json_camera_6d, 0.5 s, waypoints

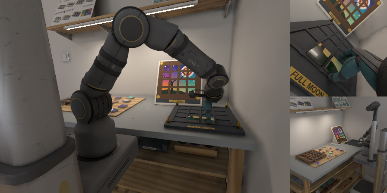R 269 93 617, 6 97 22, 35 -23 91, 49, tips 12 8 104, 17 70 105, 3 70 105. Base. Camera 273, -6 -97 -22
{"arm": {"position": [0.269, 0.093, 0.617], "rotation": [-0.936, -0.025, 0.350, 0.346, -0.226, 0.911], "gripper": 0.049, "thumb": [0.012, 0.008, 0.104], "index": [0.017, 0.070, 0.105], "middle": [0.003, 0.070, 0.105]}, "base": [0.000, 0.000, 0.000]}

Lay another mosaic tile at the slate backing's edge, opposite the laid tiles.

{"arm": {"position": [0.255, 0.058, 0.619], "rotation": [-0.953, -0.007, 0.303, 0.296, -0.232, 0.926], "gripper": 0.049, "thumb": [0.012, 0.009, 0.104], "index": [0.017, 0.069, 0.105], "middle": [0.003, 0.070, 0.105]}, "base": [0.000, 0.000, 0.000]}
